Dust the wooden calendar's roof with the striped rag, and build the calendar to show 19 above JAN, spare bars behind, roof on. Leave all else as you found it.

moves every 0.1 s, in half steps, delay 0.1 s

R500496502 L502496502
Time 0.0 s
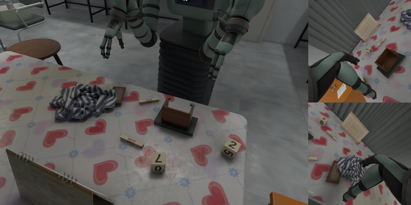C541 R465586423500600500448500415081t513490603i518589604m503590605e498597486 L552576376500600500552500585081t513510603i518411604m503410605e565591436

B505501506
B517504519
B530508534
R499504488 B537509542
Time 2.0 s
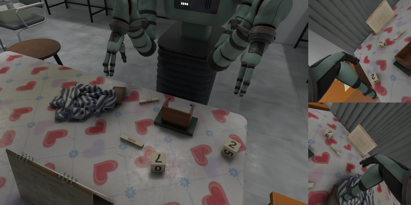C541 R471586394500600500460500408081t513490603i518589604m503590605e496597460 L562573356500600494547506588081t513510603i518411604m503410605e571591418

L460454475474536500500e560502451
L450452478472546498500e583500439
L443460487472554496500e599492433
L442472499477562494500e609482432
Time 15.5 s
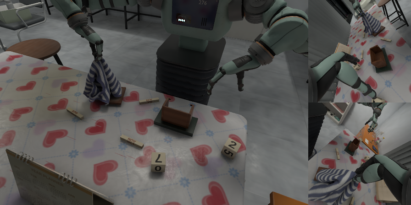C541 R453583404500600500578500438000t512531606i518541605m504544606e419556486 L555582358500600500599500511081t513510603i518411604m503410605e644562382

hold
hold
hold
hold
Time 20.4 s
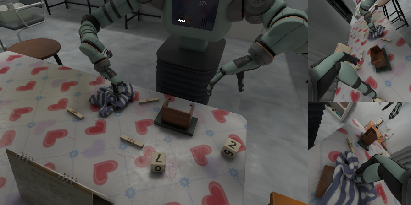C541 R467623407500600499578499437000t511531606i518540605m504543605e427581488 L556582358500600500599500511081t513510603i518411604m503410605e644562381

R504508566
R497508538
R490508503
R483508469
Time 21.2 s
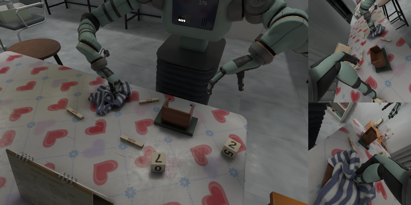C541 R462623401501600499578499438000t511531606i518540605m504543605e427580485 L556582358500600500599500511081t513510603i518411604m503410605e644562381

R497508532
R501508558e498498550
R504506568e499496558
R503506562
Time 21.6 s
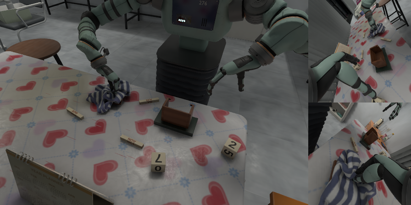C541 R463623411500600499578499438000t511531606i518540605m504543605e426579495 L556582358500600500599500511081t513510603i518411604m503410605e644562381

R502506548
R502508528
hold
hold
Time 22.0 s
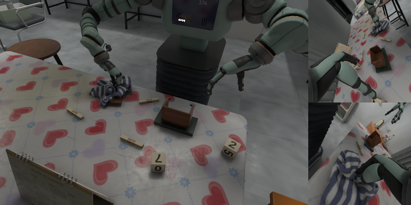C541 R463623417500600499578499438000t511531606i518540605m504543605e425577500 L556582358500600500599500511081t513510603i518411604m503410605e644562381

R498506504
hold
R498504504
R498488504
R500466504
R500430502
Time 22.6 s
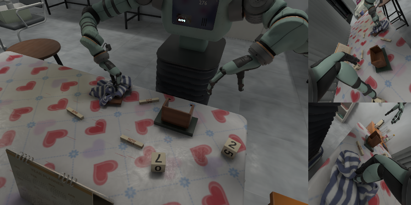C541 R463621417500600499578500438000t511531606i518540605m504543605e424574500 L555582358500600500599500511081t513510603i518411604m503410605e644562381

R500398502
R502384502
R500382500
R484394495
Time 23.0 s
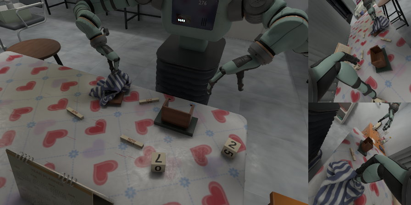C541 R463596417500600499578500438000t511531606i518540605m504543605e420559499 L555582358500600500599500511081t513510603i518411604m503410605e644562381

R465414487
R436446475
R411472467
R398488463
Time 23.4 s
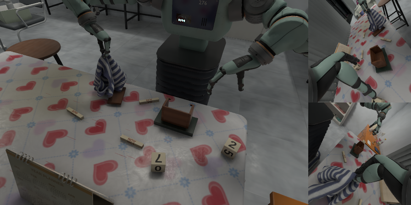C541 R452584413500600499578499438000t511531606i518540605m504543605e419552495 L555582358500600500599500511081t513510603i518411604m503410605e644562381

R396500461
R413518469
R438540479
R465564489
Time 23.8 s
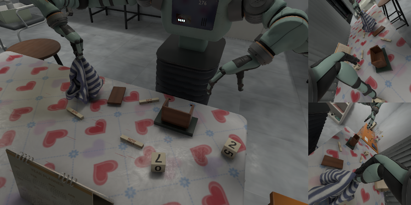C541 R430587405501600500578499438000t511531606i518540605m504543605e419556488 L555582358500600500599500511081t513510603i518411604m503410605e644562381

R488582497
R498592500
R502592502
R502584502
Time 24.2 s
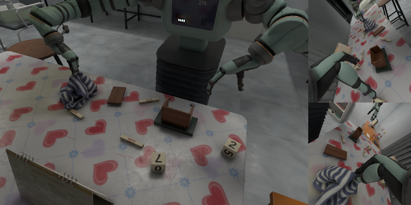C541 R428604404501600500578499438000t511531606i518540605m504543605e421567488 L555582358500600500599500511081t513510603i518411604m503410605e644562382

R502574502
R502560502
R502544502
R502528502
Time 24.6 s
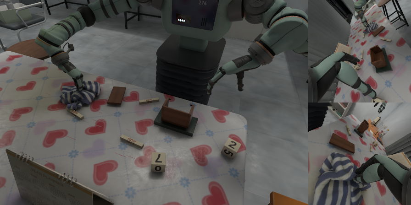C541 R428620404500600500578499438000t511531606i518540605m504543605e424574487 L555582358500600500599500511081t513510603i518411604m503410605e644562381

R502514502
R500506502
hold
hold
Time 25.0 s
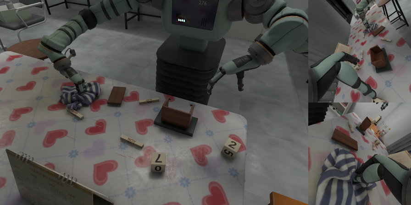C541 R428624404500600499578500438000t511531606i518540605m504543605e425576487 L555582358500600500599500511081t513510603i518411604m503410605e644562381

hold
Rt506538479i496480488m501489494
Rt503513494i499501499m500508500
Rt502480500i501529502m501527501
Rt502466499i500534501m502533500
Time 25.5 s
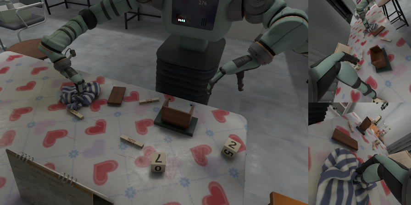C541 R428624404500600499578500438003t511533604i518546606m502551606e425576487 L555582358500600500599500511081t513510603i518411604m503410605e644562381

Rt502461499i499533499m502526500
Rt500478499i499520498m501516499
Rt500492499i499509499m500507499
Ri500503500
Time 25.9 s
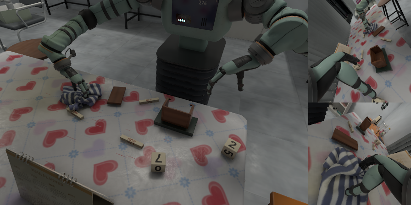C541 R428624404500600500578500438069t513498605i518580605m503579605e425576487 L555582358500600500599500511081t513510603i518411604m503410605e644562381

Rt500501500
Rt500504500i500497500m500498500
R502490502t500511501i500492500m500495500
R502480502t501515501i500490501m500494500
R500466502t500510500i500493500m500495500
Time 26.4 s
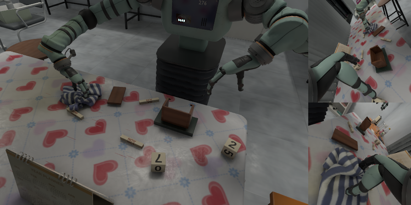C541 R428623404500600499578500438059t513504605i518575606m503577605e424575488 L555582358500600500599500511081t513510603i518411604m503410605e644562381

R500452502t500492499i500506499m500504500
R502432500
R502408500
R502406502i500503500
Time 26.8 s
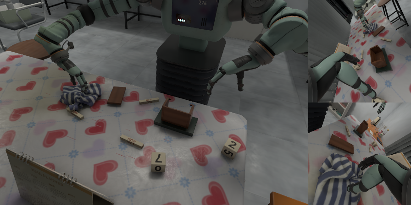C541 R428610404500600499578500438064t513502605i518578605m503578605e421567488 L555582358500600500599500511081t513510603i518411604m503410605e644562381

R500422502
R500448502
hold
R500494502
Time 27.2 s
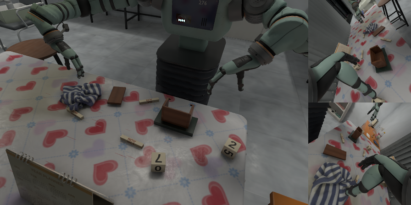C541 R428596404500600499578500438068t513499604i518580605m503579605e420561488 L555582358500600500599500511081t513510603i518411604m503410605e644562381

hold
hold
L489504511500510500500t500495501i500505501m500506500
L472514522500522500500t500489501i500511501m500511500
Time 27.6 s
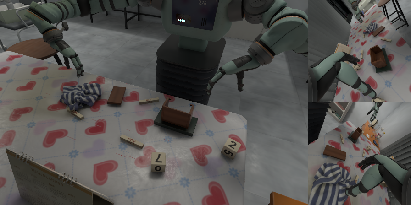C541 R428596404500600500578500438068t513499604i518580605m503579605e420561488 L555582359500600500600500510081t513510603i518411604m503411605e643563381

L451526538500536500500t500489501i500512501m500512500
L434536552500548500500t500488500i500512500m500512500
L423540559500556500500t500489500i500511500m500512500
L417540563500562502500t500489500i500510500m500511500e402546480
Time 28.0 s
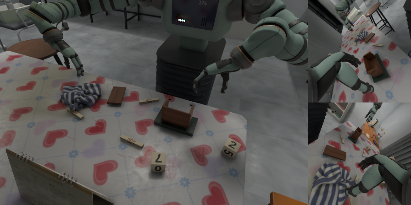C541 R428596404500600500578500438068t513499604i518580605m503579605e420561488 L543590368501600500598499479059t513497605i518426606m504425605e629570376

L415534565500564502500t500490500i500506500m500504500e392540485
Re501510494 L415528565500562500500t500499500i500501500m500501500e387528488
L415518565500564500500t500499500i500502500m500501500
L415512565500564502500t501485497i500512498m500507499
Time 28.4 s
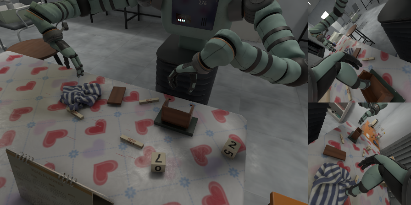C541 R428596404500600500578500438068t513499604i518580605m503579605e420562488 L521598384501600500571500430044t513489605i518433606m504432605e604576373

L421518561500558502500t500499500i500501500m500502500
L431534556500552502500t500501500m500501500
R504496502 L444556545500544502500
L455572536498534500500i500498500
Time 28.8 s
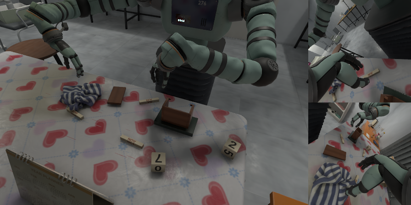C541 R428596404500600500578500438068t513499604i518580605m503579605e420562488 L506605395500600501541500409037t513485604i518435605m504435605e581578378

L470574525498524500500e451538540
L483566515500514502500e471536537
L495546508500506502500e488524523
L502526504
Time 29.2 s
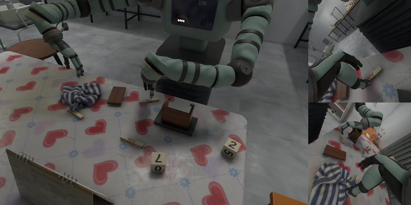C541 R428596404500600499578500438068t513499604i518580605m503579605e420562488 L499621400501600501525501403039t513487604i518435605m504435605e574585385

L504510502
L502500500
hold
hold
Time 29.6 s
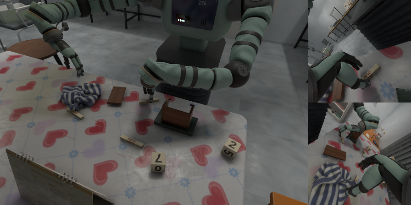C541 R428596404500600500578500438068t513499604i518580605m503579605e420562488 L499623400500600500525500403039t513487604i518435605m504435605e574586385

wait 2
L504496500
L506496499
hold
L504498500
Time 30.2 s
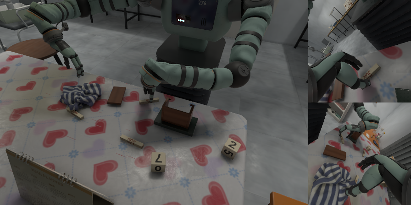C541 R428596404500600500578500438068t513499604i518580605m503579605e420562488 L500623400500600500525500403039t513487604i518435605m504435605e574586385

hold
hold
L500512504t500495500i500505500m500505500
L500526504
L500524504498500502500t500495500i500505500m500505500
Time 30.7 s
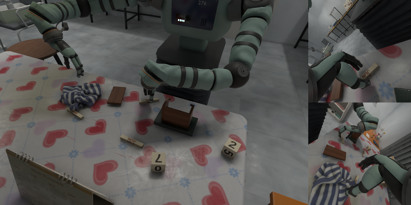C541 R428596404500600500578500438068t513499604i518580605m503579605e420562488 L500627400500600500525500403032t513483604i518439605m504439605e574587386

L502514502t500496500i500505500m500505500
L502506500t500496500i500505500m500505500
Lt500496500i500505500m500505500
L502496502t500496500i500505500m500505500
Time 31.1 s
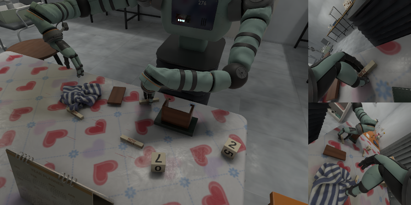C541 R428596404500600500578500438068t513499604i518580605m503579605e420562488 L499629400500600500525500403022t513479605i518444605m504444605e574589387

Lt500496500i500505500m500505500
Lt500496500i500506500m500505500
Lt500496500i500506500m500505500
Lt500495500i500506500m500505500
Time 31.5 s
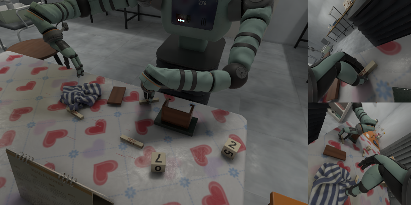C541 R428596404500600500578500438068t513499604i518580605m503579605e420562488 L499629400500600500525500403012t513475605i518450606m504450605e574589387

Lt499499500i500506500m500505500
Lt500497499i500503499m500501499
Lt500492498i500504498m500501499
Lt501487496i499505497m500501498
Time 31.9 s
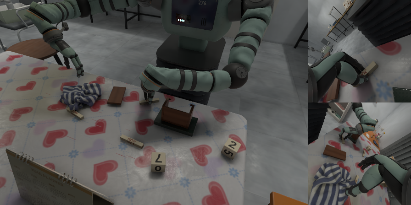C541 R428596404500600500578500438068t513499604i518580605m503579605e420562488 L499629400500600500525500403011t513475605i518452606m504451605e574589387

Lt501487496i499507497m500503498
Li499508497m500504498
L504486502
L506474499
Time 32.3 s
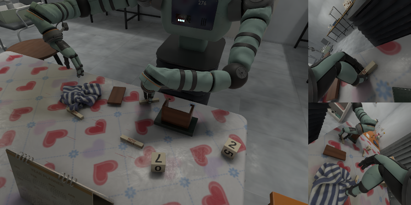C541 R428596404500600499578500438068t513499604i518580605m503579605e420562488 L500628400500600500525500403010t513473604i517452605m503451605e574588387

L516462497494506499500
L531450491488516499500
L557446483480526500500
L580446477472536500500
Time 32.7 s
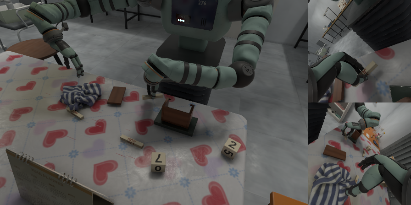C541 R428596404500600499578499438068t513499604i518580605m503579605e420562488 L507618397499599490514490401009t513473604i517452605m503451605e579582381

L592448472468542501500
L596452470466544499500e561456465
L588462470468540499500
L572478472474534498500
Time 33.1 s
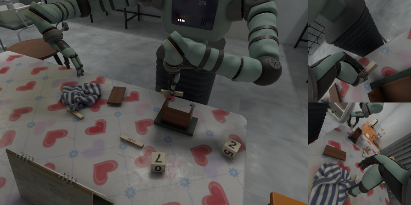C541 R428596404500600499578500438068t513499604i518580605m503579605e420562488 L528608389490593464481463409009t513473604i517452605m503451605e593573373

L546506474484522497500
L520532478490512499500
L504546482496506498500
L499548484
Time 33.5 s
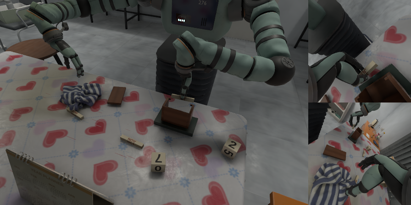C541 R428596404500600500578500438068t513499604i518580605m503579605e420562488 L531614384487591460473458413009t513473604i517452605m503451605e598576373

L499538488e498538518
L499524494
hold
L502500500
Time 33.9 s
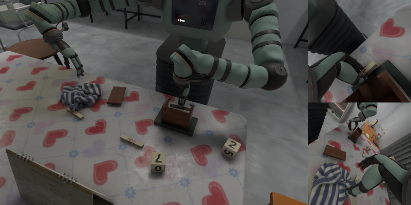C541 R428596404500600500578500438068t513499604i518580605m503579605e420562488 L531620382487591460473458413009t513473604i517452605m503451605e598581376

hold
hold
L500498498498500500500
L498498496496500500500
L495496492
